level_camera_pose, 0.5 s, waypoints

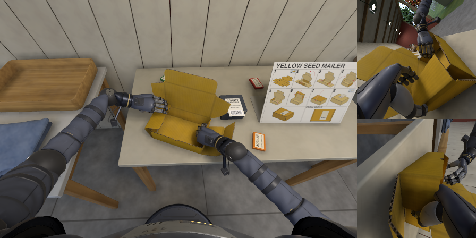R 128 654 381, 16 61 77, -99 4 16, 0, tips 17 44 121, 22 56 126, 5 52 125, -13 50 121, -27 49 109. L -96 589 459, 47 81 34, -88 39 28, 63, tips 15 -8 124, 21 -86 126, 4 -86 125, -13 -86 122, -28 -88 109. Base. Head 0 55. Camera 686, 0 82 58, 100 0 0
R532663345516561577401504516000t500500500i500500500m500500500r500500500l500500500 L476647365547581534412539528063t500500500i500500500m500500500r500500500l500500500 B500500500 E500500

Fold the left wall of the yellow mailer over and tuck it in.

R533666344517558580402506516001t504532480i497475487m500489493r500497499 L478648365552579532415544528059i500501500m500505500r500505500l500505500 B500500499
